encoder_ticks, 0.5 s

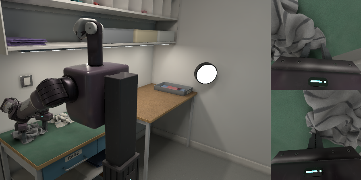R joints 58 -8 -18 22 -46 -74 -51, 638 -51 821, -1 0 -100, 92 39 -1, 2. L joints 58 5 -37 32 -79 -57 -25, 606 115 822, -1 0 -100, -86 50 1, 33. Torso joints 769. Base. Camera -637 680 1517, 54 -80 -28, -82 -57 3
2703,1961,1840,2294,1520,1205,1464,2,2704,2100,1627,2412,1151,1404,1766,33,769,0,0,2048

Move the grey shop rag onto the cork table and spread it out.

2702,1961,1839,2294,1521,1206,1464,0,2702,2102,1627,2415,1150,1404,1768,33,770,0,0,2048
